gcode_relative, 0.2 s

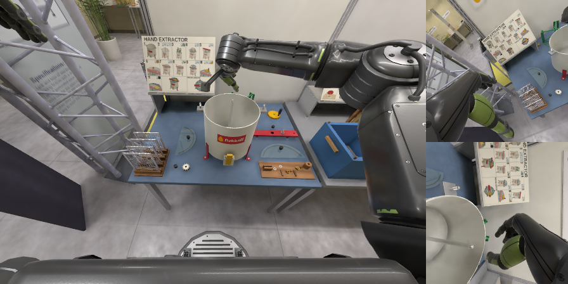R 638 -73 1102, 31 -51 -80, 86 51 1, 22, tips 15 21 124, 15 72 125, 7 43 74, -10 40 66, -22 39 59. L 390 367 1312, 0 -1 -100, -100 0 0, 96, tips 15 12 123, 21 -106 124, 4 -106 125, -13 -107 122, -28 -104 102. Base. Camera 93 9 1397, 64 -1 -77, 0 -100 1

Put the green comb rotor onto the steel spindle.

T1 G91 G1 X2.0 Y-2.8 Z-1.4 A0.1 B0.1 C0.0 S22.1
T2 G91 G1 X2.4 Y-3.3 Z0.2 A0.1 B0.0 C0.0 S96.0
M100 (base) 30.1 -30.1 2.4
